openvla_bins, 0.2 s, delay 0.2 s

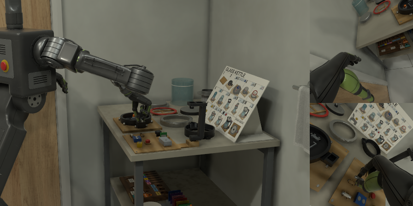R -58 71 1978, -2 97 25, 95 -6 30, 0, tips 15 35 124, 17 54 125, 6 45 63, -10 42 56, -22 42 51. L -513 -54 2316, -3 97 24, -77 13 -62, 96, tips 15 12 123, 21 -106 124, 4 -106 125, -13 -107 122, -28 -104 102. Base. Camera 623, 0 -97 -24

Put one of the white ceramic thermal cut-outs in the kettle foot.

127 128 128 128 128 128 0 128 128 128 128 128 128 128 128 128 128 128 128 128 128 128 128 128 128 128 128 128 255 128 128 128 128 128 128 128 128 128 128 128 128 128 128 128 127 131 133
